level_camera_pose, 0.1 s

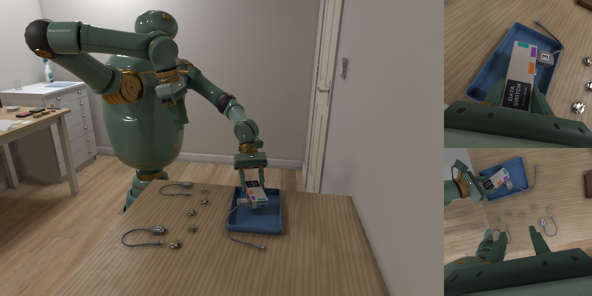R -119 252 852, 21 98 -1, -20 4 -98, 46. L 103 508 924, 9 78 -62, -99 1 -12, 52. Camera 559, 0 36 93, 100 1 0
R470563463521598499480504402046 L526627481509578438401501488052

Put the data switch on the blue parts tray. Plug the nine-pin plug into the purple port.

R470563463521598499481504402046 L525630481508578438401502489042
